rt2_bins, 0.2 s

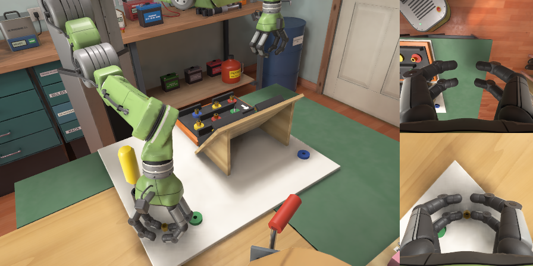R 508 -468 16, 9 -29 -95, -96 -29 0, 12, tips 18 -14 130, 18 14 131, -18 15 131, -18 -15 131. L 507 241 157, 0 0 -100, 51 86 0, 30, tips 18 23 131, 18 -23 131, -18 -22 130, -18 23 131. Base. Camera 778 -715 529, -43 69 -59, 88 48 -7

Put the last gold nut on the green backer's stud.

0 128 128 127 128 128 128 244 128 128 128 128 126 128 128 126 128 128 130 128 128 128 128 128 128 128 195 128 128 128 128 128 128 128 128 128 128 128 128 128 128 128
